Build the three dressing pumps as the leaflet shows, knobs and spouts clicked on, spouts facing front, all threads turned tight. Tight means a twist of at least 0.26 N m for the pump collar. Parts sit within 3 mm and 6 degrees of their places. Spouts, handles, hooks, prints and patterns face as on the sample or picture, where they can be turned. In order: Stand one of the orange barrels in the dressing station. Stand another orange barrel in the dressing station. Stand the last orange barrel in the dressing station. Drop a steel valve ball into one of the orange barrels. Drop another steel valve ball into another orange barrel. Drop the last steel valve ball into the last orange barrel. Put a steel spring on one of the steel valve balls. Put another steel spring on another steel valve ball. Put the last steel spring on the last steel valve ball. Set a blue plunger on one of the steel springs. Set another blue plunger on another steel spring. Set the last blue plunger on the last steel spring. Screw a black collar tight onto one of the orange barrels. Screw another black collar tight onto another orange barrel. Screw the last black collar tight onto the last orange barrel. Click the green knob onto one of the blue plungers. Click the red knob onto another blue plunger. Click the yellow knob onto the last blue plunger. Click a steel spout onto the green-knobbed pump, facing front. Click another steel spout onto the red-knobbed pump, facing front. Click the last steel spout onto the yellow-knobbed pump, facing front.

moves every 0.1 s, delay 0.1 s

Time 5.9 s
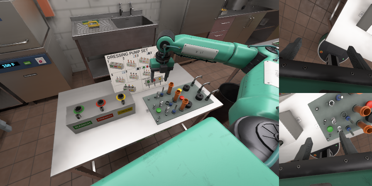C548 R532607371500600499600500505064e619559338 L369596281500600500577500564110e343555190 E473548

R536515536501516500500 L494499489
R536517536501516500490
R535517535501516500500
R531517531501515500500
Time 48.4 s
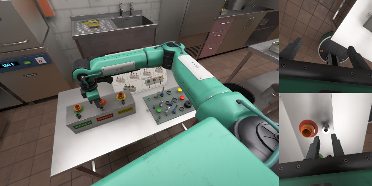C548 R450620338500600500542500409028e536563361 L367596276500600500575500566110e344554186 E473548

R558506498500497499500
R557508498499497499503
R557511498499497500500
R556514498500497500500
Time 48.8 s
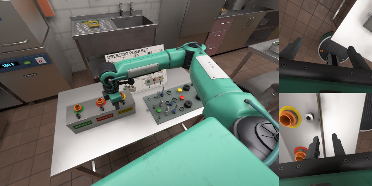C548 R476624337500600499547500412031e565565362 L367596276500600500575500566110e344554186 E473548

R554517497
R553520497500498499500e551505487
R552523498500497499500e551505484
R550525498500497500500e550505481
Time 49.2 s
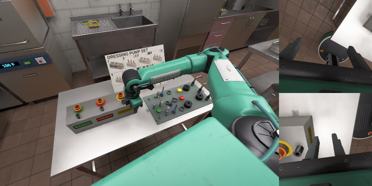C548 R498633336500600500550500413031e587568356 L367596276500600500575500566110e344554186 E473548

R549528498500497500500e549507478
R548528498500497500500e547504476
R548528498500497500500
R546527498500498500500
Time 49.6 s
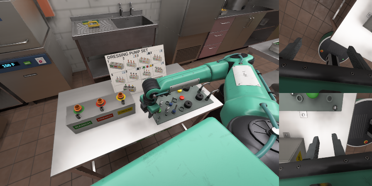C548 R518645335500600500554500416031e608570346 L367596276500600500575500566110e343554186 E473548

R536521498500498500500
R525514498
R513507499
hold
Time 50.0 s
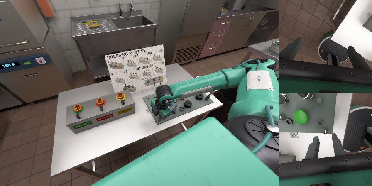C548 R530652334500600500555500417031e618570338 L366596276500600500575500566110e343554186 E473548

hold
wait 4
R500499499
hold
hold
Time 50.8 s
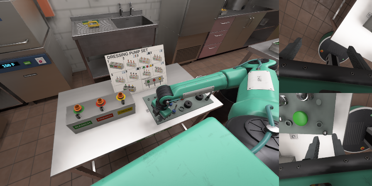C548 R530652334500600500555500417031e618570338 L367596276500600499575500566110e343554186 E473548

hold
R500507500
R500514501
R500517500
R500515500
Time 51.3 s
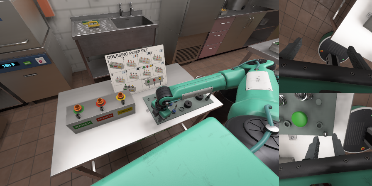C548 R529655334500600500555500417031e617571339 L367596276500600500575500566110e343554186 E473548

R501513499
R501509499
R501505499
hold
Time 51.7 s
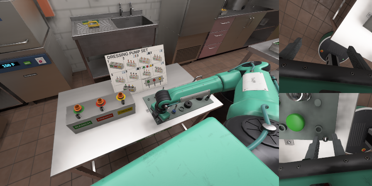C548 R529661334500600500555500417031e616573339 L367596276500600500575500566110e343554186 E473548

hold
R500499500500500500480
hold
hold
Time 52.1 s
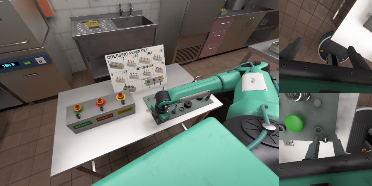C548 R529661335500600500555500417015e616573339 L367596276500600500575500566110e343554186 E473548

hold
hold
R501499499500500500497
R501499499500500500497
R501499499500500500506
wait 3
R500488500
R497476500e501489502
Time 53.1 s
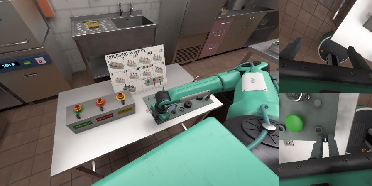C548 R530660334500600500555499417014e616573339 L367596276500600499575500566110e343554186 E473548

R483468502500501500500
R468465505500502500500
R458465507500503500500
R455466508500503500500
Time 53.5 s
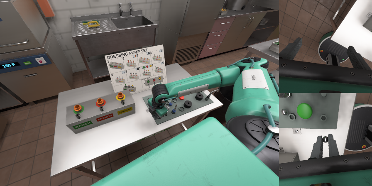C548 R520647336500600500554500416014e607570346 L366596276500600500575500566110e343554186 E473548

R455466507500503500500
R455466507500504500500e454489524
R455466507501504500500
R454467507501503500500
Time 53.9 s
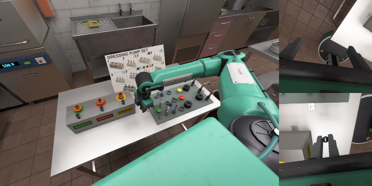C548 R503635339500600499550499413014e594567354 L367596276500600499575500566110e343554186 E473548

R453471507500503501500
R450476508500503501500
R448482509500503500500
R447487509500504500500
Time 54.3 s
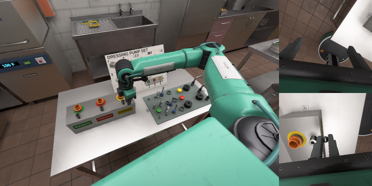C548 R480622344500600500545500411014e568563362 L367596276500600499575500566110e344554186 E473548

R445489509501504501500
R446490509501503501500
R447491509501503501500e448494498
R450493509500503501500
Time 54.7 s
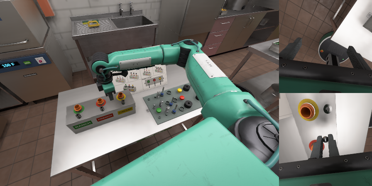C548 R457617348501600500541499409014e545561362 L367596276500600499575500566110e344554186 E473548

R465503507501503501500
R482512504501502501500
R495511502
hold
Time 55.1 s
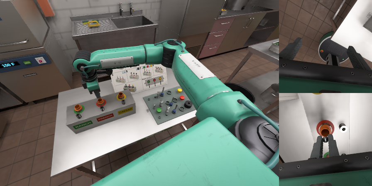C548 R444619351500600500537500407014e536561361 L367596276500600500575500567110e344554186 E473548

hold
hold
hold
hold
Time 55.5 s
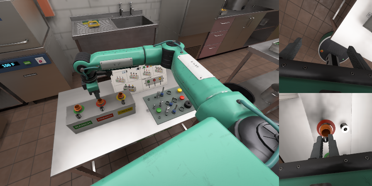C548 R443620351500600500537500407014e535562361 L367596276500600500575500566110e344554186 E473548

hold
R503499500
hold
hold
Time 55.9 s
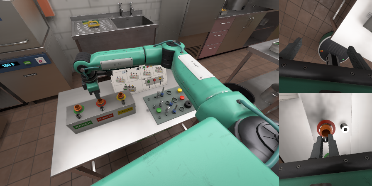C548 R444620351500600500537500407014e536562361 L367596276500600500575500566110e344554186 E473548

hold
R501507499499500499500
R501514498
R501516498499500499500
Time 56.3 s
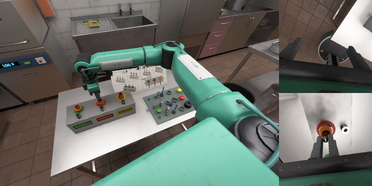C548 R444623351501600499537499407014e535564361 L367596276500600500575500566110e344554186 E473548

R501512499
R501506500
hold
hold
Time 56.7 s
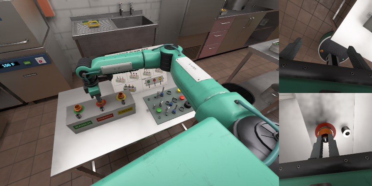C548 R444627351501600499537498407014e535566361 L367596276500600500575500566110e344554186 E473548

hold
R502500499500500500511
hold
hold
R501499500
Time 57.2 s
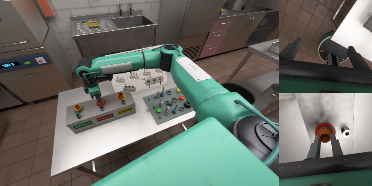C548 R444627350501600499537498407025e535566361 L367596276500600500575500566110e344554186 E473548

R501494500
R502485500
R513480501500499500500
R530482504500495500500
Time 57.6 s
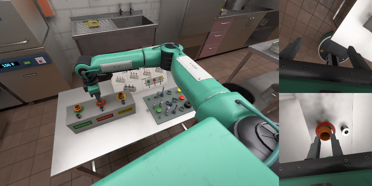C548 R446622351502600499538498407025e537563361 L367596276500600500575500566110e344554186 E473548

R543490507500492501503
R551498508500490501500
R553503508500490500500
R553504508500490499500
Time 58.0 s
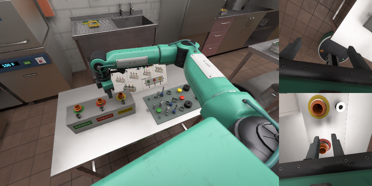C548 R465620354500600499550499413028e556562363 L367596276500600500575500566110e344554186 E473548

R551505508500489500500
R552506508500489500500
R552509508500490500503e550500490
R551512508500490500500e546499488
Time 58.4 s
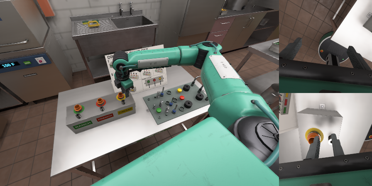C548 R486623357500600500563500422030e578563359 L367596276500600500575500566110e344554186 E473548

R549516508500490500500
R548519507500490500500
R548521508500490500500
R548523507500489500500
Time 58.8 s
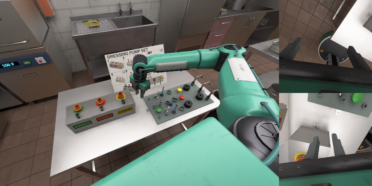C548 R507631360500600500574500432031e598564352 L367595276500600500575500566110e344554186 E473548

R546523507501490500500
R545523506501490500500
R537521506500491499500
R523518503500494499500e512500491
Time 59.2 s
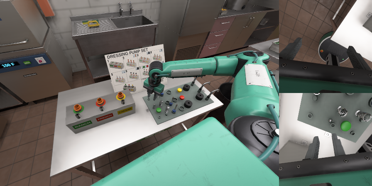C548 R524640363500600500583500444031e612565343 L367595276500600500575500566110e343554186 E473548

R511513502500497500500
R504506500
R501501499500499500500
hold
